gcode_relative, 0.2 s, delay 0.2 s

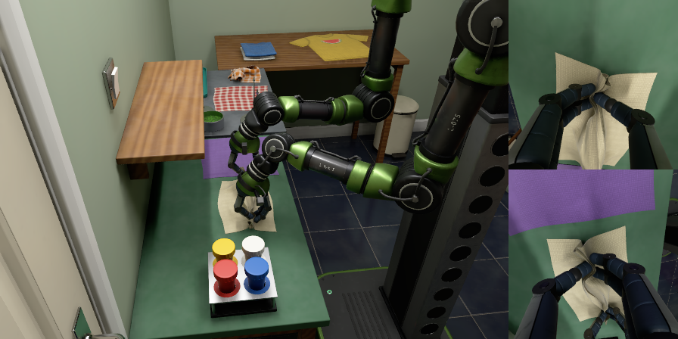R 473 -154 55, -2 0 -100, -99 10 2, 0, tips 0 -10 142, 12 3 145, -12 3 144. L 468 5 20, -2 0 -100, 100 4 -2, 0, tips 0 9 141, 12 -5 144, -12 -4 144. Base. Camera 563 868 800, -9 -81 -58, -99 12 -1

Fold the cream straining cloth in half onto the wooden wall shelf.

T1 G91 G1 X0.0 Y0.0 Z0.0 A0.0 B0.0 C0.0 S0.2
T2 G91 G1 X2.4 Y4.0 Z12.6
